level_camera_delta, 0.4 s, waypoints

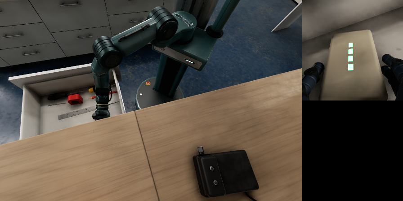R -190 722 140, 1 47 -88, -99 10 5, 84, tips 0 -50 122, 10 48 123, -10 48 123. Camera 758, 8 90 42, 100 -9 0

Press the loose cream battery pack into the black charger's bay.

R500500500500500500486t500506500i500491500m500492500
